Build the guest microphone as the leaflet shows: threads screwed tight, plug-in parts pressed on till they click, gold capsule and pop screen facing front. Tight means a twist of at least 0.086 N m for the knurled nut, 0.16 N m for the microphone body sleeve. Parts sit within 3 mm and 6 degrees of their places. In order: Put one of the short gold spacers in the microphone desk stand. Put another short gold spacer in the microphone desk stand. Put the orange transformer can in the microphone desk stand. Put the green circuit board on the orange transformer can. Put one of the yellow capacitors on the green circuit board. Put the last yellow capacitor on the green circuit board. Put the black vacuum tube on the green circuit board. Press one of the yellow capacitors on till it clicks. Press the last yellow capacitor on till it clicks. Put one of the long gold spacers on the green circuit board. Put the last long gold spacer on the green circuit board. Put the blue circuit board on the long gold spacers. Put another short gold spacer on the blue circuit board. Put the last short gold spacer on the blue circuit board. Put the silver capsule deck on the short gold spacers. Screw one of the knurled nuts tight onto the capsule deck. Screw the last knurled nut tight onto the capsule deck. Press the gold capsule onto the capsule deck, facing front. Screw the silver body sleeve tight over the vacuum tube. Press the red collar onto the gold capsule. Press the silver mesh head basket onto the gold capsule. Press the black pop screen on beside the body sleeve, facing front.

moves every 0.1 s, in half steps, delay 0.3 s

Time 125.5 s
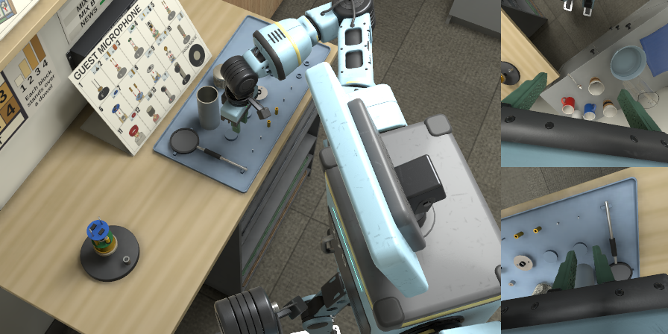C561 R494840476500600500451500413026e564764504 L497757305500600500526500403110e527738245

R545540544501498498500e533496489
R526534525
R509520511500500500500
hold
hold
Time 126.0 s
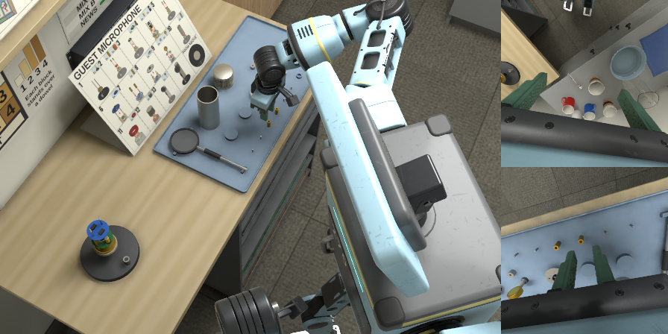C561 R509852491500600500452500412026e578763501 L497757305501600500526500403110e527738245

hold
R501518498
R501536498
R501544498
R501542498
R500532500e486514504
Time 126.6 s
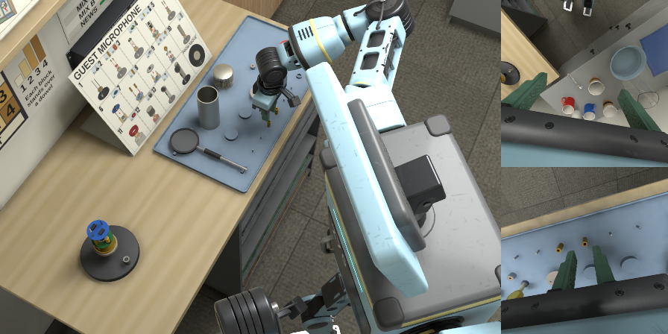C561 R509855491500600500452500412026e576763501 L497757305500600500526500403110e527738245

R500522500
R500510500
hold
R500500500
R500500500500500500474
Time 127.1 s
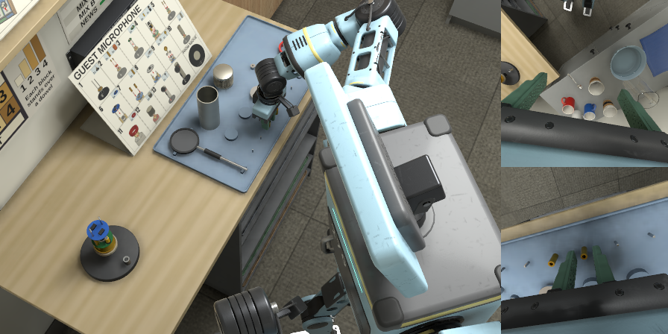C561 R509864491500600500452500412026e573766503 L497757305500600500526500403110e527738245

hold
hold
hold
hold
hold
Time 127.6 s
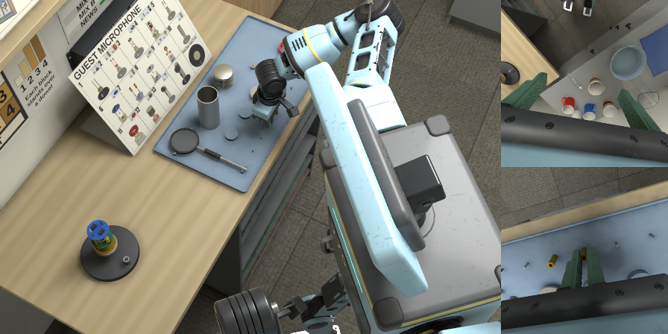C561 R509864491500600500452500412009e573766502 L497757305500600500526500403110e527738245

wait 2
R500474500
R495448494
R475434473e503494499
R449434450e472506508
R427440431e438510516
R416448421e410510520
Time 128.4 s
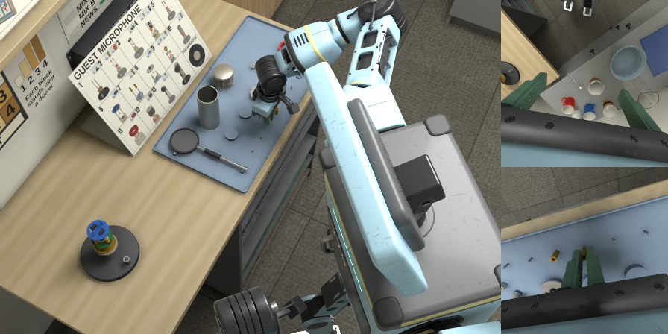C561 R508856490500600500452500412009e575764502 L497757305500600500526500403110e527738245

R409452415e392516516
R410454413e386514510
R412458414500502500500e375512498
R410458413
R408460412
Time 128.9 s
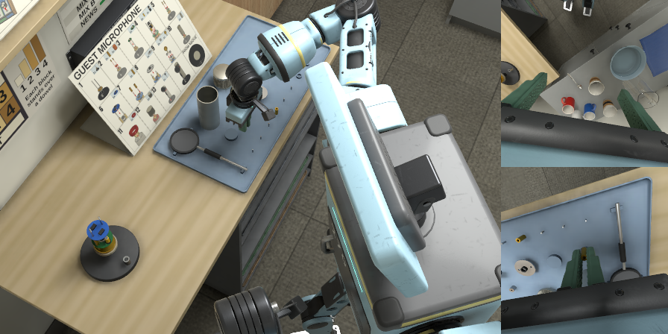C561 R488841470500600501452501412009e551767506 L496757305500600500526500403110e527738245

R408460412
R410462413
R411462411
R412462414e391486439
R412464414e398482430
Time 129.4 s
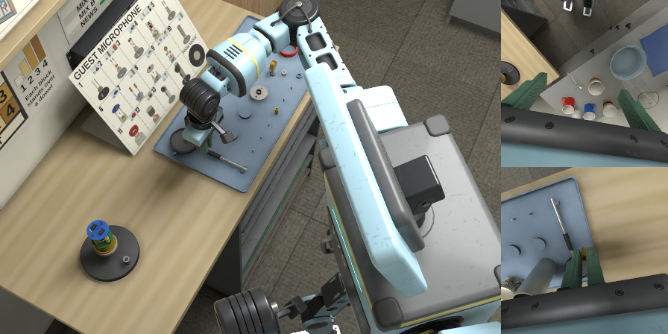C561 R464830446501600501451501413009e516768498 L497757305500600500526500403110e527738245

R408464412e403482421
R411468411e409486415
R410466413e419484410
R408466412e426484401
R408468412e435486394
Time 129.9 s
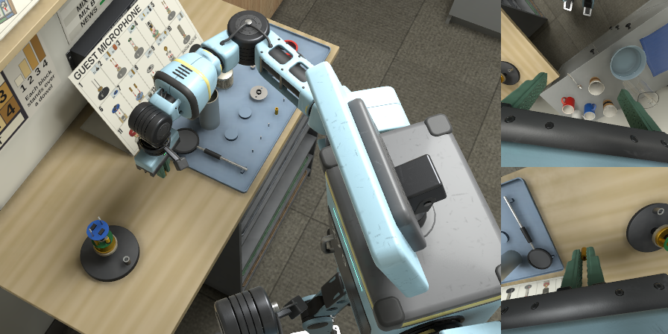C561 R440820421501600501451501413009e488764478 L497757305500600500526500403110e527738245

R412476414e442488385
R417482417e453490382
R424490428
R445504449
R465518470
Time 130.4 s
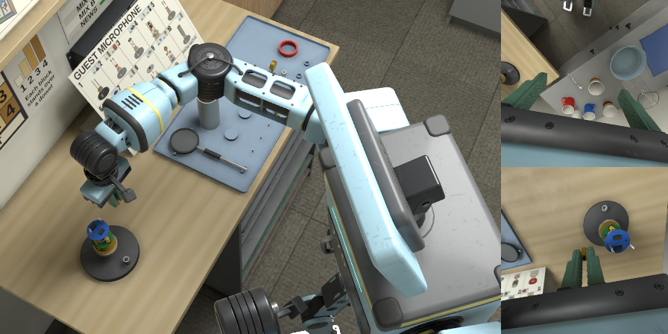C561 R416812397501600500451501413009e471760447 L497757305500600500526500403110e527738245

R482516490
R494506498499500502500
hold
hold
R500506500
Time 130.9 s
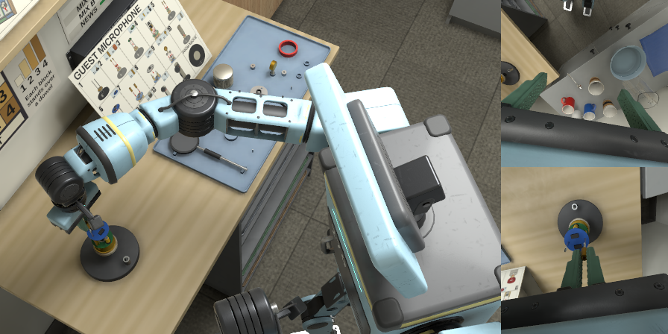C561 R406814387501600500451501413009e468761433 L496757305500600500526500403110e527738245

R500512500
R501516503
R501516503
R500518500
R500524500
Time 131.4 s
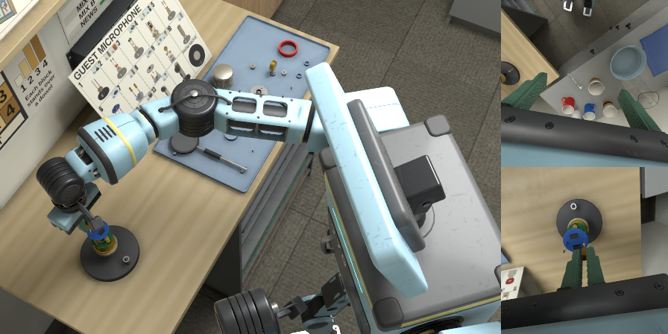C561 R406816386500600500451500413009e468762434 L497757305500600500526500403110e527738245

R500534500
R500540500
R499534502
R500520500
R500508500
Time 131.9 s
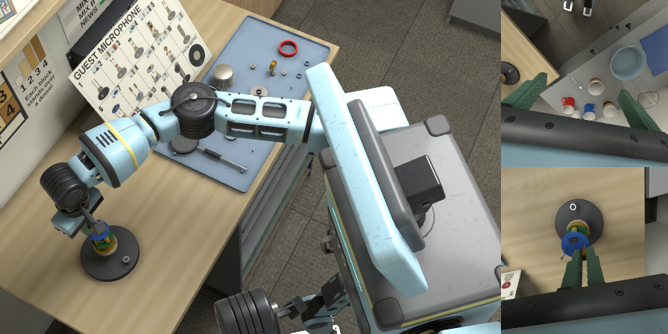C561 R406823387500600500451500413009e468766434 L497757305500600500526500403110e527738245

hold
hold
R500500500500500500510
R500500500500500500508
hold
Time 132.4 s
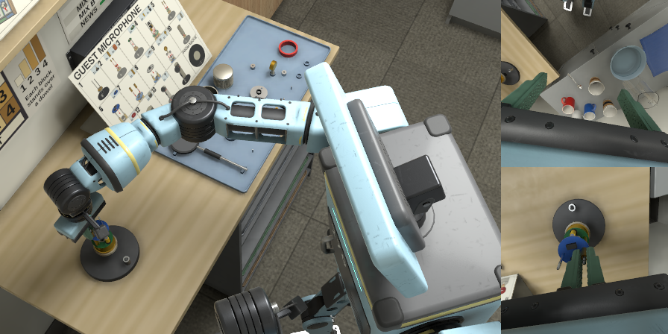C561 R406827387500600500451500413009e468768434 L497757305500600500526500403110e527738245

hold
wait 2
R500484500
R500466500
R500452500e500470500
R505452506
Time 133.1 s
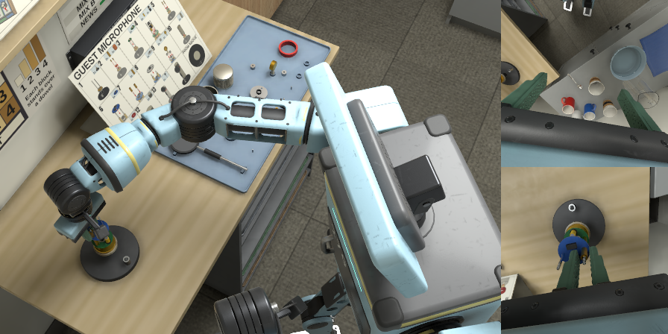C561 R406826387500600500451500413017e468767434 L496757305500600500526500403110e527738245

R530460531
R557476558
R575496580
R585508590
R591518592e561504620
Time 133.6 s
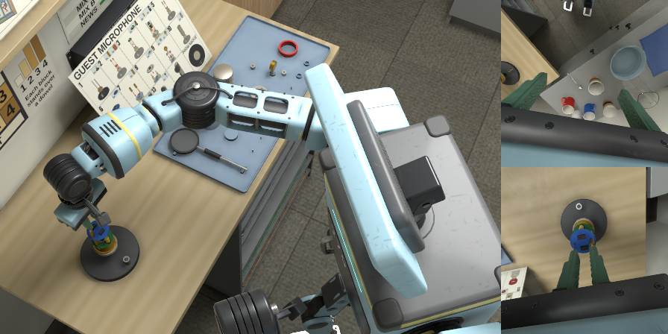C561 R412815393500600500451500413017e470762445 L496757304500600500526500403110e527738244

R589520589e568504610
R589522591e575510601
R589526591501500498509e582514593
R591528592e590514587
R589528591e597512579
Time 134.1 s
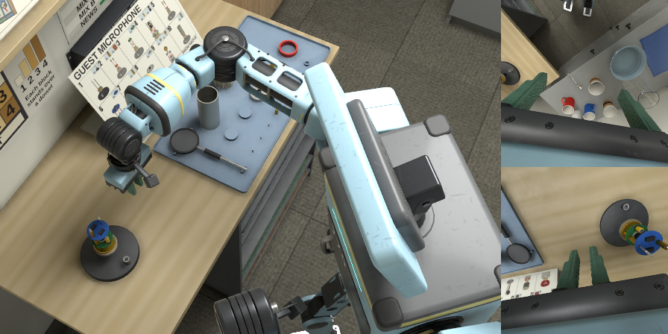C561 R435818418499600500451500413017e487763476 L497757305500600500526500403110e527738244

R589528591
R589528591
R589528591
R587528588
R586528588
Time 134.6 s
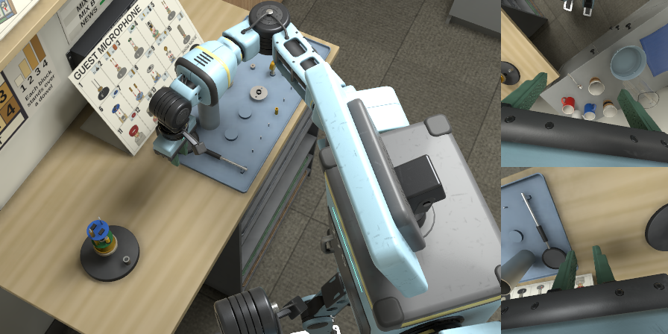C561 R458826443499600500451500413026e514767497 L497757305500600500526500403110e527738245

R587530588e626504521
R586530588e627506511
R586532588e625498502
R586532588e622494492
R587536588499500497500e610492482
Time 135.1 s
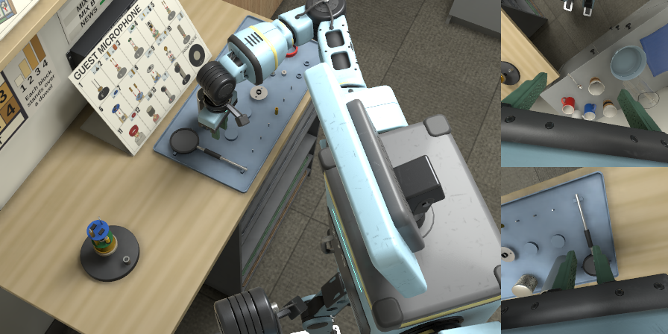C561 R482834467500600501451500413026e548768505 L496758305501600500526500403110e526739244

R586538588e602492476
R584538585e591492472
R577540577e573494475
R565542567e552496481
R544540545e529500488
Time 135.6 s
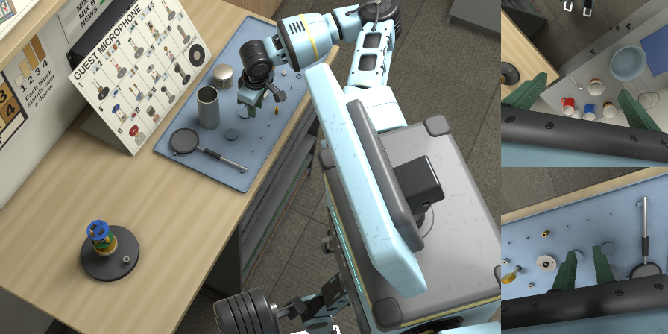C561 R504843491500600500451500413026e578766501 L496757305500600500526500403110e527738245

R525534527e513504493
R511520512
hold
hold
hold
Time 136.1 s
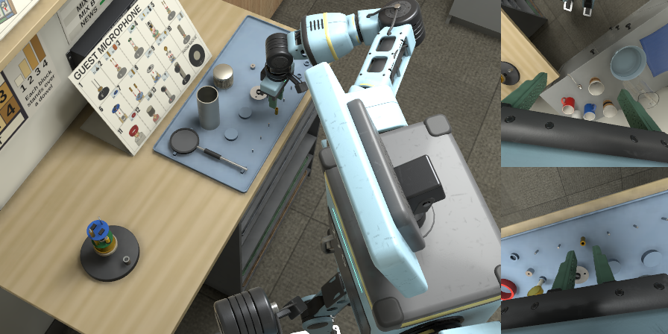C561 R514853503500600500451500413026e585766498 L496757305501600500526500403110e527738244

R498518499500498500500
R499536497
R501542498
R500540500
R500532500e490514505
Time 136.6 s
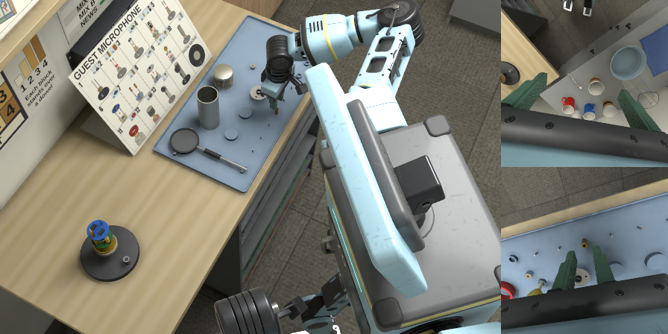C561 R514856502500600500452500412026e584767498 L497757305500600500526500403110e527738245

R500522500e495514503
hold
R500504500
hold
R500500500500500500474
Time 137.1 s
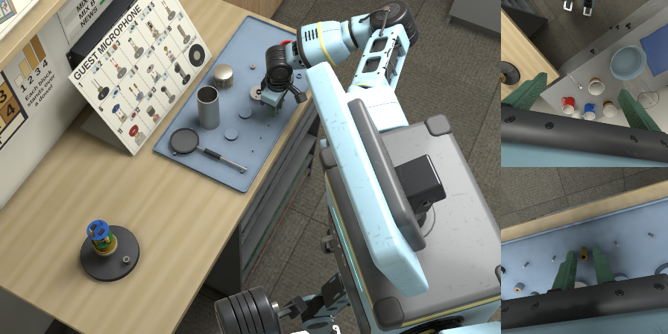C561 R515864502500600500452500412026e582770499 L497757305500600500526500403110e527738245

hold
hold
hold
hold
hold
hold
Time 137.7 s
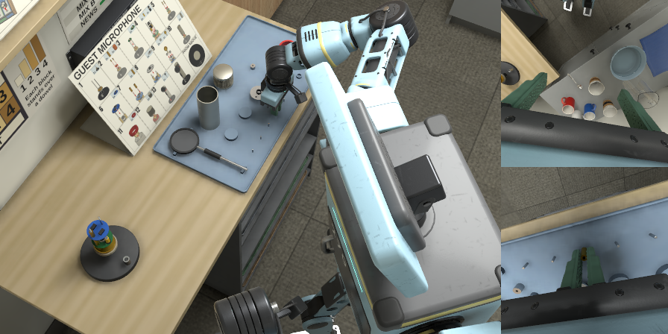C561 R515864502500600500452500412009e582770499 L497757305500600500526500403110e527738245

hold
R500474500
R495446496
R476436476e503486499
R452438451e479496508
R433444435e452500518
R421450425e431504525
R418456420500500500500e417508524
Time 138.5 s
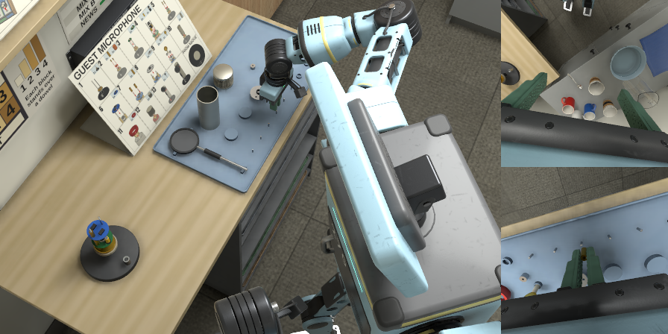C561 R511853499500600500452500412009e581767500 L497757305500600500526500403110e527738245

R419458418e407508521
R417460417e396504518
R415460417e388504511
R417464417e382504501
R417466417
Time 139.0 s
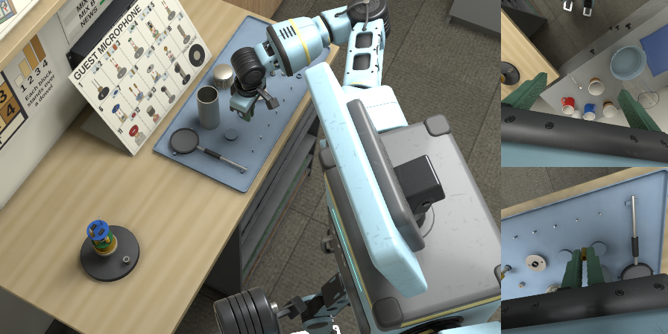C561 R491840478500600500452500412009e558768505 L497757305500600500526500403110e527738245

R415462417
R416462415
R417466417
R417466417
R416466415499500502500
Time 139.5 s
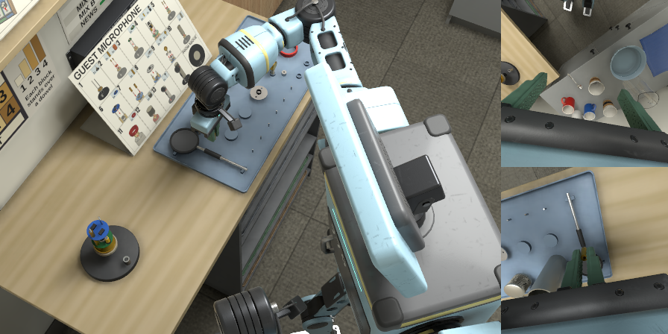C561 R468830454500600500452500412009e525768502 L497757305500600500526500403110e527738245

R416468415e398480438
R416468415
R417468417
R419470418
R415472417
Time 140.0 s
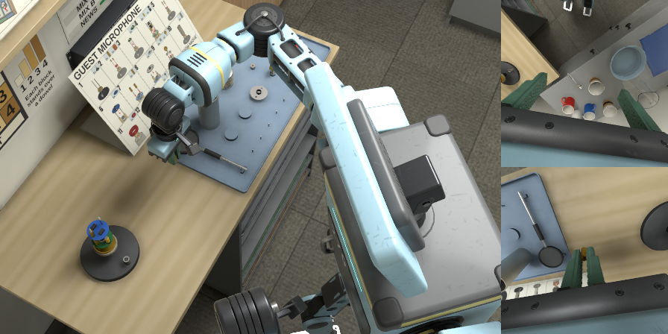C561 R446821431500600500452500412009e497763486 L496757305500600500526500403110e527738245

R416476415
R418480415e438484397
R423486423501500503500
R433492435
R454510454
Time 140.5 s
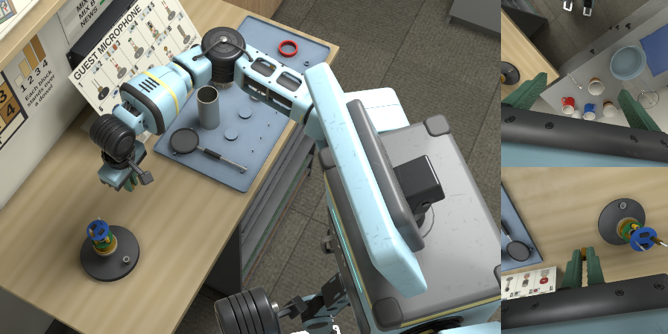C561 R424814408501600500452500412009e476760460 L497757305500600500526500403110e527738245

R470516474
R484512491
hold
hold
hold
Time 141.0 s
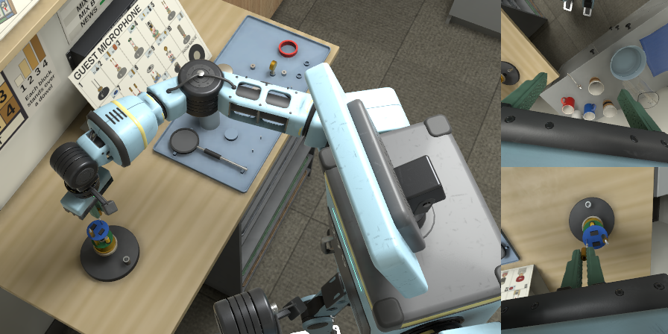C561 R411814394500600500452500412009e470760444 L496757304500600500526500403110e527738245

R499504502
R499506502
R499510502
R499514502
R500516500
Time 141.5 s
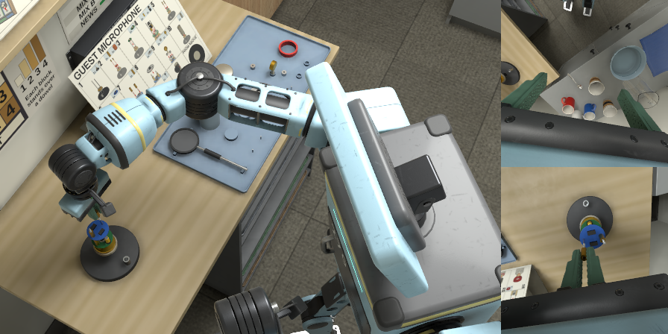C561 R410815394500600500452500412009e470761444 L497757305500600500526500403110e527738245

R500520500
R500534500
R499546502
R499540502
R500526500
